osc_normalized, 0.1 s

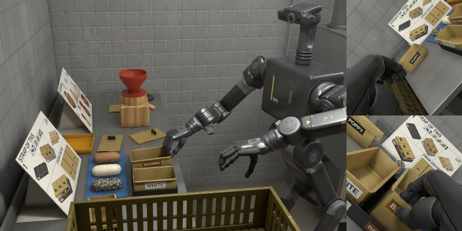R 499 -153 110, 35 -1 -94, 94 0 35, 0, tips 17 42 124, 22 56 126, 4 52 124, -12 49 121, -26 52 108. L 434 250 258, 31 -10 -95, -80 51 -32, 71, tips 15 -4 125, 21 -90 126, 4 -90 125, -12 -91 122, -27 -92 108. Base. Camera 1010 1111 900, -35 -84 -41, -93 38 1

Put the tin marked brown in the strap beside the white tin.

[-0.014, 0.008, -0.052, -0.010, -0.024, -0.001, 1.00, 0.000, 0.000, 0.000, 0.000, 0.000, 0.000, 0.000, 0.000, 0.000, 0.000, 0.000, 0.000, 0.000, 0.000, 0.000, -0.002, 0.000, 0.001, 0.000, 0.000, 0.000, -0.49, 0.000, 0.000, 0.000, 0.000, 0.000, 0.000, 0.000, 0.000, 0.000, 0.000, 0.000, 0.000, 0.000, 0.000, 0.000, 0.000, 0.000, 0.000]
